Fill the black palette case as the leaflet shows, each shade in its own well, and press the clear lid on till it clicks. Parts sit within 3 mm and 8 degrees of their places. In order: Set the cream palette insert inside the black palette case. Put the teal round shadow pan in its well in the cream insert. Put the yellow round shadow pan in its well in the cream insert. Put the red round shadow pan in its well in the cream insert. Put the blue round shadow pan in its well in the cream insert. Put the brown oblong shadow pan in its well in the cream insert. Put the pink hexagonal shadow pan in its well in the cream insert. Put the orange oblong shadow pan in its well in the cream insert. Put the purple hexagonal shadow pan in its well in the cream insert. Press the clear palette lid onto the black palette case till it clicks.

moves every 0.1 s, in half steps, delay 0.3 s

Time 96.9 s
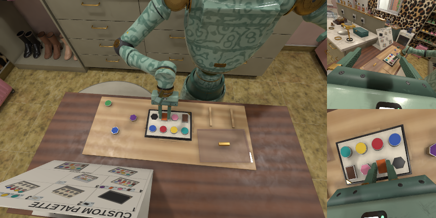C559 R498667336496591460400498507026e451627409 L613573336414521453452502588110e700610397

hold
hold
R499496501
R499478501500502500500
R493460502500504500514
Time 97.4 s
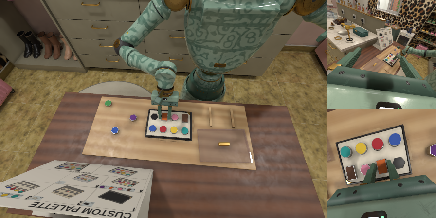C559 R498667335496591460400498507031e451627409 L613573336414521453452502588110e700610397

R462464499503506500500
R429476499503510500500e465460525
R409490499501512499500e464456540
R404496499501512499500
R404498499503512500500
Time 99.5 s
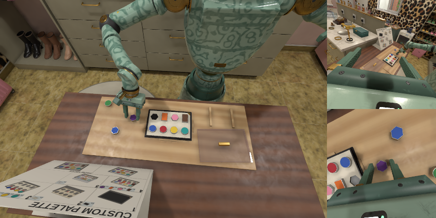C559 R461667335490593463403499523045e438608422 L613573336414521453452502588110e700610397

R500500500499500501460
R500500500500500500460
R501500501500500500460
R500500503500500500490
R499500501500500500490
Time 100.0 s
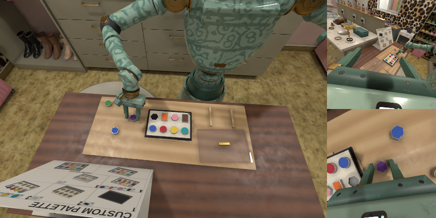C559 R461668335490592463403498523031e438609422 L613573336414521453452502588110e700610397

R500500500500500500490
hold
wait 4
R499476501500506500500
R506454503500514500500
R534452505500522500500e508514477
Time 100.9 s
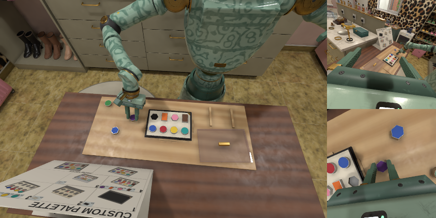C559 R461668335490592463403498523030e438609422 L613573336414521453452502588110e700610397

R565466507501530501500
R585482507501534501500
R589494505500534500500
R574504504500526500500
R552512503500516500500
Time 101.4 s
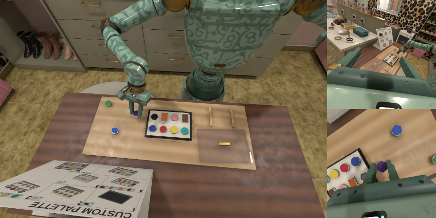C559 R468659336484592465408498538030e440611417 L612573336414521453452502588110e700610397

R528522502
R510528501
R501520501
hold
hold
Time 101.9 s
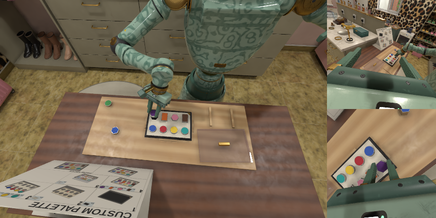C559 R485661337476592469417498556030e449622406 L613573336414521453452502588110e700610397

hold
hold
R500502500
R499506499
R500508500
R500508500
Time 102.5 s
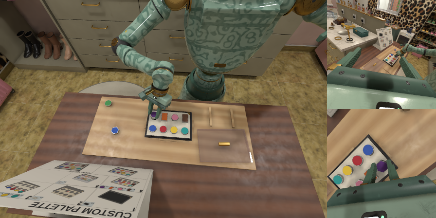C559 R485664337477592469417498556030e449624406 L613573336414521453452502588110e700610397

R500508500
R500506500
R500504500
hold
hold
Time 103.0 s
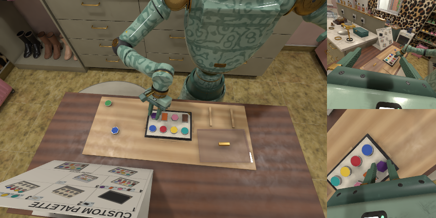C559 R485666337477592469417498556030e449624407 L613573336414521453452502588110e700610397

hold
R501498501500498500510
R501498501500498500505
R499500501
hold
R500486500e503500500
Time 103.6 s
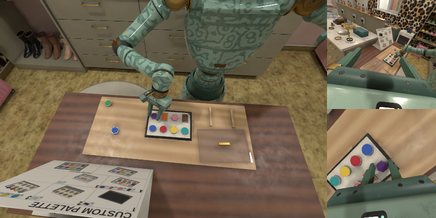C559 R486666337477592469417498555040e450625407 L613573336414521453452502588110e700610397

R501464501500496500500e497492494
R520454494500490500527
R549458478500484500500
R576472464500482500500
R588488460497480500500
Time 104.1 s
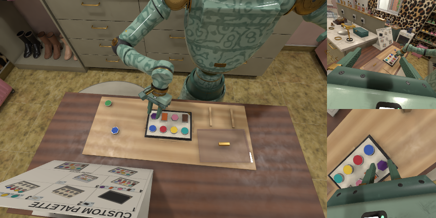C559 R486661337478592468415498553040e449624407 L613573336414521453452502588110e700610397

R592494458497480500500e567530439
R591496460497480500500e571526443
R594498460497480500500e571518446
R595500458497480500500e572514447
R592498458499480499500e570510453
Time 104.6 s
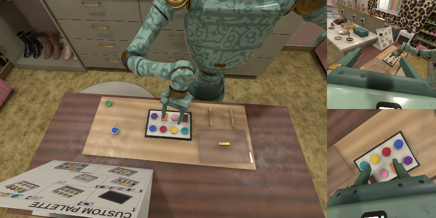C559 R508656326484592463407498537062e461628391 L613573336414521453452502588110e700610397

R591498460499480499500e571504457
R591498460497480500500
R594498460497478500500
R594498460497478497500
R592498458497480497500
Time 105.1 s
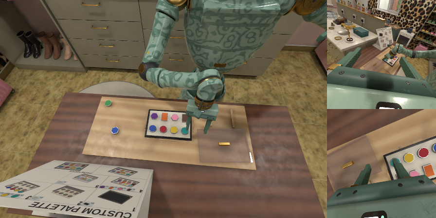C559 R534656314490591460402498519062e481631376 L612573336414521453452502588110e700610397

R580500463499484499500
R563502472499490499500
R541502484
R517500494499498499500
R501500499
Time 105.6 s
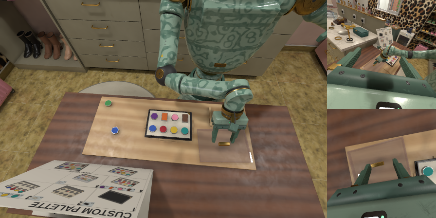C559 R558656303497591459400497501062e500627366 L613573336414521453452502588110e700610397

hold
R499500501499500499500
hold
hold
hold
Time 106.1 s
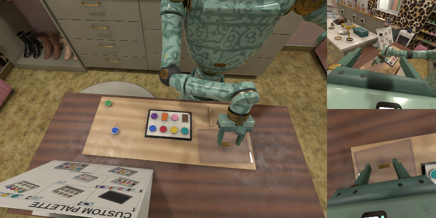C559 R561656301498591458400498500062e505626364 L613573336414521453452502588110e700610397

R496514502
R493528504
R494532506
R496528504
R499520501
R500512500
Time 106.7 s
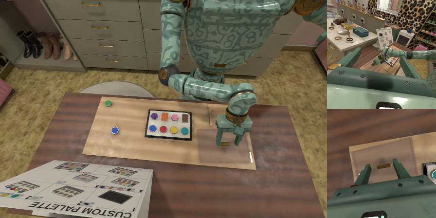C559 R561659302499591458400498500062e503627365 L613573336414521453452502588110e700610397

hold
hold
R499498501500500500460
R499500501500500500460
R500500500500500500460
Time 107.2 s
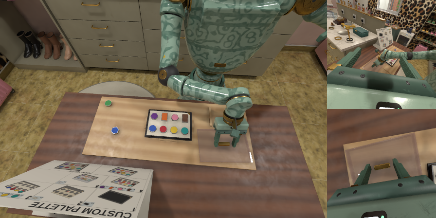C559 R561664302499591458400498500062e503629367 L613573336414521453452502588110e700610397

R500500500500500500490
R500500500500500500490
R500500500500500500490
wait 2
R500478500
R496456504
R472452515500502500500
R444464524500504500500e456510514
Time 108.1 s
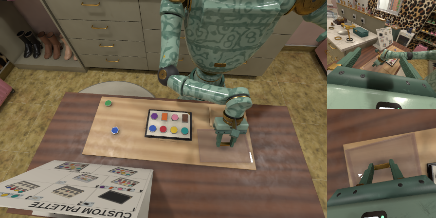C559 R560664302499591458400498500044e503629367 L613573336414521453452502588110e700610397

R423480531e438516527
R412494537501504501500
R409500540
R409502540500504503500
R408502539
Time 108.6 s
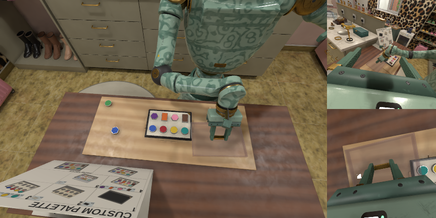C559 R550655307499590457400499501044e494629369 L613573336414521453452502588110e700610397

R408502539500504500500
R408500539e423492557
R410500539501504501500e428488561
R419502536e436482558
R434504528e447482549
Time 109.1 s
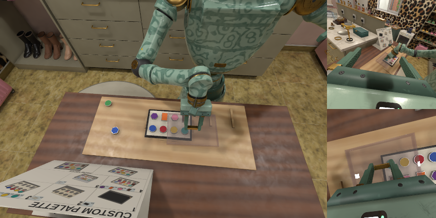C559 R525655318497590457400499505044e471630382 L613573336414521453452502588110e700610397

R455512518500502500500
R478518509
R492512503
R497504503
hold
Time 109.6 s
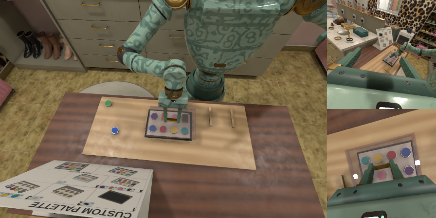C559 R506657326496591458400499507044e456626396 L612573336414521453452502588110e700610397

hold
R500498500
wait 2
R500504500504500504500
R500508497509502508500
R497506497
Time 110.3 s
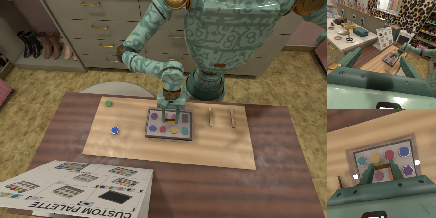C559 R505659326496591458400499507044e455627398 L613573336414521453452502588110e700610397

R496502502
R493498504
R494498503501500499500
R497502503501500496500
R497502503498500496500
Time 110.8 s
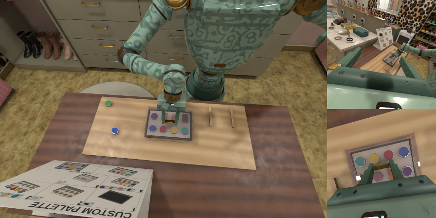C559 R504661326492592462400495508044e457627395 L613573336414521453452502588110e700610397

R499500504
R500500506500500497500
R500500506
R502500504
R502502504497500500500
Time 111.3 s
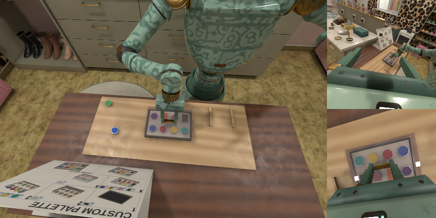C559 R503661327495592462400498508044e455626397 L613573336414521453452502588110e700610397

R502502504494500500500
R500502503494500500500
R500502500496500502500
R500502500
R500504500
